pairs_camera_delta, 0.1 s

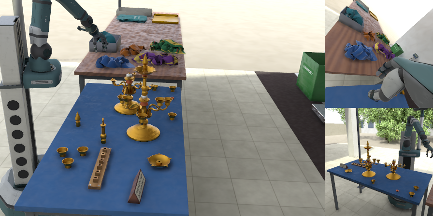R -412 -386 2372, -4 90 43, 62 -31 72, 46, tips 15 16 124, 21 77 125, 4 77 125. Base. Camera 931, 4 -91 -42

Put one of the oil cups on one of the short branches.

position x=+7 y=+1 z=-1 rotation rx=-0.2 ry=+1.2 rz=+1.4 grip=-1 thumb thumb_x=+0 thumb_y=+0 thumb_z=+0 index index_x=+0 index_y=+1 index_z=+0 middle middle_x=+0 middle_y=+1 middle_z=+0 | base forward=+0 left=+0 turn_left=+0.0
